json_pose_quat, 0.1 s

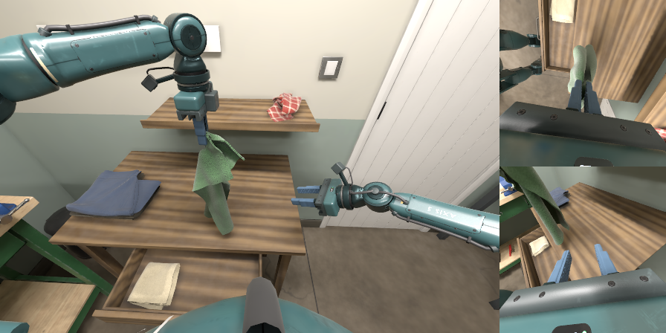R 511 -130 987, 40 78 -48, 89 -46 -1, 44. L 503 139 1193, 0 0 -100, 100 -6 0, 7. Base. Head 3 40. Camera 114 4 1435, 76 4 -64, 5 -100 0
{"right": {"position": [0.511, -0.130, 0.987], "rotation": [0.268, -0.736, -0.445, -0.434], "gripper": 0.044}, "left": {"position": [0.503, 0.139, 1.193], "rotation": [0.003, -0.727, -0.687, 0.001], "gripper": 0.007}, "base": [0.000, 0.000, 0.000], "head": [0.052, 0.700]}

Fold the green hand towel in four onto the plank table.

{"right": {"position": [0.510, -0.130, 0.987]}, "left": {"position": [0.507, 0.139, 1.189], "rotation": [0.001, -0.695, -0.719, -0.001], "gripper": 0.004}}
